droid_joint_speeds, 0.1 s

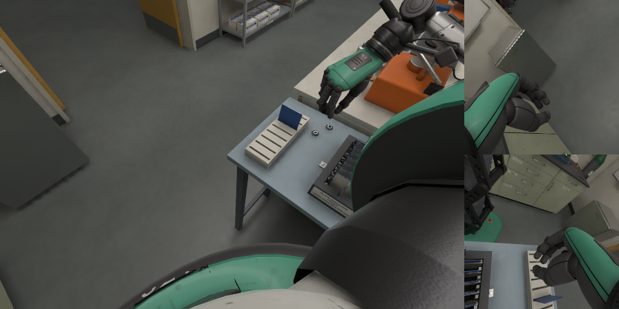R joints -37 66 44 102 110 -93 -80, 294 -442 258, -1 1 -100, 18 98 0, 9, tips 15 35 124, 23 59 125, 6 58 126, -10 40 66, -21 39 59. L joints -11 36 37 127 49 -92 -3, 362 429 278, 1 1 -100, -100 0 -1, 9, tips 14 -35 124, 23 -58 126, 6 -59 125, -10 -41 66, -21 -40 59. Torso joints 442. Base. Head -29 54. Camera 64 -35 631, 51 -28 -81, -48 -88 0

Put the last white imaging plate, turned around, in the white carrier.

[0.19, 0.63, -0.52, -0.18, 0.40, -0.07, -0.70, 0.91, 0.000, 0.000, 0.000, 0.000, 0.000, 0.000, 0.000, 0.000, 0.000, 0.000, 0.000, 0.000, 0.000, 0.000, 0.000, 0.00, 0.00, 0.01, 0.01, 0.00, 0.00, 0.00, 0.91, 0.000, 0.000, 0.000, 0.000, 0.000, 0.000, 0.000, 0.000, 0.000, 0.000, 0.000, 0.000, 0.000, 0.000, 0.000, 0.000, 0.000, 0.000, 0.00, 0.00, 0.00]
